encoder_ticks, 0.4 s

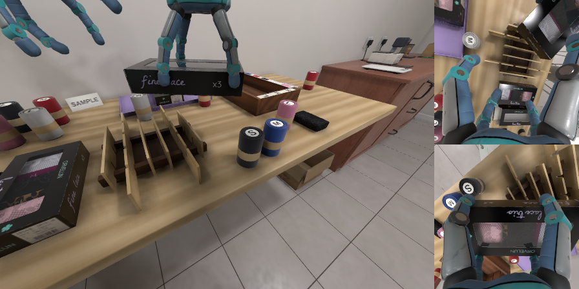R joints 107 20 -88 81 106 -78 35, 437 37 159, 2 1 -100, 71 70 2, 126, tips 0 -71 123, 72 0 122, 0 72 122, -72 0 122. L joints 88 76 -75 111 -70 74 -38, 435 246 201, 3 -26 -97, -2 -97 26, 106, tips 0 98 105, 63 0 123, 0 -21 123, -63 0 123. Torso joints 410. Base. Camera 162 3 214, 79 3 -62, 4 -100 0
3262,2279,1047,2966,3257,1165,2441,126,0,-71,123,72,0,122,0,72,122,-72,0,122,3049,2914,1192,3316,1255,2894,1615,106,0,98,105,63,0,123,0,-21,123,-63,0,123,410,0,0,2048

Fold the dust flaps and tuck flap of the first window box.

3262,2278,1047,2965,3258,1165,2440,115,0,-51,127,51,-3,127,-1,48,127,-49,-7,127,3049,2914,1192,3316,1255,2894,1614,106,0,98,105,62,0,124,0,-21,123,-63,0,123,410,14,-10,2217
